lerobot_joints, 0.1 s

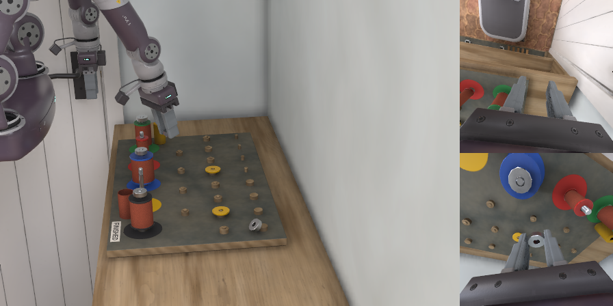R joints -33 20 40 89 -1 16 1, 422 49 142, 21 13 -97, -56 83 -1, 29. L joints 39 -2 35 135 -2 11 -37, 216 320 163, 0 1 -100, 0 100 1, 38. Torso joints 801. Base. Camera 428 -1650 798, 8 92 -39, 100 -10 -2
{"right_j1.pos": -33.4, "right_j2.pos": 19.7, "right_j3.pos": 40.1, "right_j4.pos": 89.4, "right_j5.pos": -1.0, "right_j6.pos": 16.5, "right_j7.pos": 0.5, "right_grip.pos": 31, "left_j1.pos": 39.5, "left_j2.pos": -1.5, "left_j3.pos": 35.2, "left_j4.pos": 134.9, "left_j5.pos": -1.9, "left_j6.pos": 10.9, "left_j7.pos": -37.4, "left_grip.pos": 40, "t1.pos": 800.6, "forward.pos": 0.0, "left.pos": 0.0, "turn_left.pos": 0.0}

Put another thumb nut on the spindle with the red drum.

{"right_j1.pos": -40.2, "right_j2.pos": 18.1, "right_j3.pos": 40.8, "right_j4.pos": 91.4, "right_j5.pos": 0.1, "right_j6.pos": 15.7, "right_j7.pos": -0.6, "right_grip.pos": 25, "left_j1.pos": 39.5, "left_j2.pos": -1.5, "left_j3.pos": 35.2, "left_j4.pos": 134.9, "left_j5.pos": -1.7, "left_j6.pos": 10.9, "left_j7.pos": -37.6, "left_grip.pos": 40, "t1.pos": 800.6, "forward.pos": -0.1, "left.pos": -0.1, "turn_left.pos": 0.0}
